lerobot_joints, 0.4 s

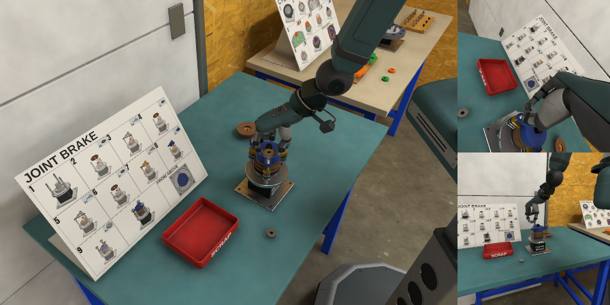R joints -77 38 125 -21 0, 154 486 202, 0 1 -100, 22 98 2, 10, tips 15 30 124, 16 65 125, 7 45 63. Torso joints 811. Base. Camera -464 643 790, 73 -7 -69, -10 -100 0
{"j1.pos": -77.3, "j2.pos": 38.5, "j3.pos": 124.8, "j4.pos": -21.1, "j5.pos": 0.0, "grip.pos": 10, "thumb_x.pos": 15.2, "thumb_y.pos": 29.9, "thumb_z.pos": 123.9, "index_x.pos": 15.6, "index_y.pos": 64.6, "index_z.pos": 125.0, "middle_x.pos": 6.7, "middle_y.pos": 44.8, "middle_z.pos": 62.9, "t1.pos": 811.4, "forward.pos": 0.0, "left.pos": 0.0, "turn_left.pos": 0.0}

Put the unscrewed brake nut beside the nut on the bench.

{"j1.pos": -84.8, "j2.pos": 38.9, "j3.pos": 123.2, "j4.pos": -19.9, "j5.pos": -0.1, "grip.pos": 0, "thumb_x.pos": 16.2, "thumb_y.pos": 41.3, "thumb_z.pos": 120.9, "index_x.pos": 17.0, "index_y.pos": 53.8, "index_z.pos": 122.1, "middle_x.pos": 6.7, "middle_y.pos": 44.8, "middle_z.pos": 62.9, "t1.pos": 811.4, "forward.pos": 0.0, "left.pos": 0.0, "turn_left.pos": 0.0}
